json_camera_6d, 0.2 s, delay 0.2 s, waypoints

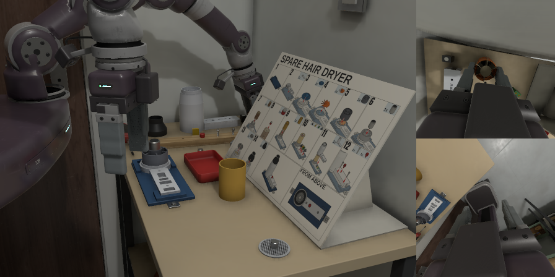R -113 21 588, 1 94 35, -22 34 -91, 71. L 139 -76 1251, 28 86 43, 32 34 -89, 48. Base. Camera 429, 0 -94 -35
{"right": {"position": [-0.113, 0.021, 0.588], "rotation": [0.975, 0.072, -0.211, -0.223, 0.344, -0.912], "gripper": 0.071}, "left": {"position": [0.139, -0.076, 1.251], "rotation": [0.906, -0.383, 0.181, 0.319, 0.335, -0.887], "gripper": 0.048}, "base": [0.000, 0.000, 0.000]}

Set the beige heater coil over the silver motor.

{"right": {"position": [-0.113, 0.021, 0.588], "rotation": [0.974, 0.072, -0.213, -0.225, 0.345, -0.911], "gripper": 0.071}, "left": {"position": [0.115, -0.118, 1.208], "rotation": [0.908, -0.377, 0.185, 0.319, 0.332, -0.888], "gripper": 0.039}, "base": [0.000, 0.001, 0.000]}
